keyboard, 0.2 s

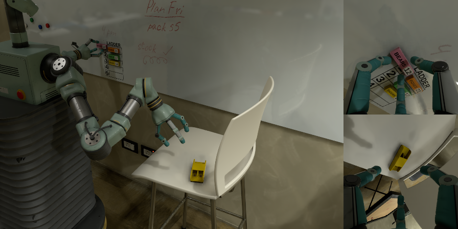R 26 660 1124, 55 82 -16, 81 -57 -14, 95, tips 0 -56 146, 48 28 146, -48 28 146. L -465 542 2038, 61 -6 79, -4 -100 -5, 50, tips 0 33 146, 28 -16 146, -29 -17 147. Base. Camera 1521, 0 44 90, 100 0 0

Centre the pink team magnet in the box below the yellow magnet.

R> d1 f1 L> d9 f3 w5 k1 q1 x5 thumb 0 -4 -1 index -5 4 -2 middle 6 3 -2
